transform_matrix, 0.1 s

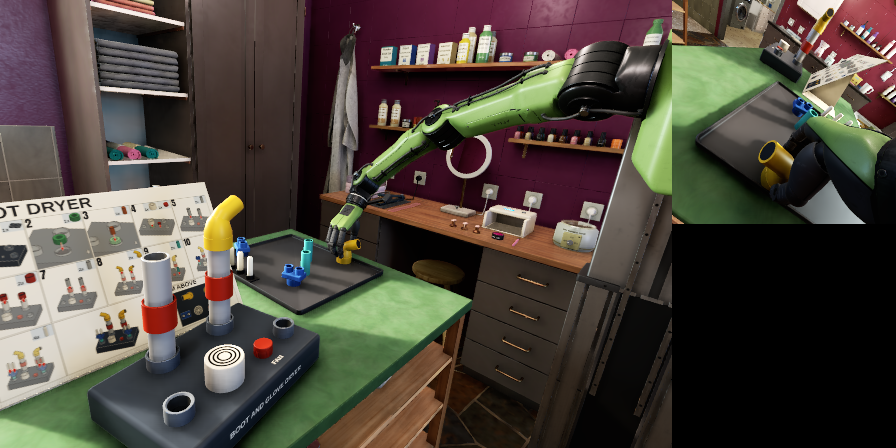R 99 -681 37, 0 1 -100, 100 8 0, 34, tips 14 21 124, 21 70 126, 4 70 126, -12 65 122. Base. Camera 867 -32 431, -71 -64 -30, -68 73 7
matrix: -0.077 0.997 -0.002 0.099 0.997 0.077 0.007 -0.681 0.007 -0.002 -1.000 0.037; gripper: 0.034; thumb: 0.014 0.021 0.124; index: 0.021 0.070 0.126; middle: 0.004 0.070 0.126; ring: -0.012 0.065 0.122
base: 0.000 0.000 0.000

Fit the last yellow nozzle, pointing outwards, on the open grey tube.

matrix: -0.090 0.996 -0.002 0.102 0.996 0.090 0.007 -0.680 0.007 -0.002 -1.000 0.038; gripper: 0.019; thumb: 0.015 0.035 0.122; index: 0.020 0.062 0.124; middle: 0.005 0.066 0.124
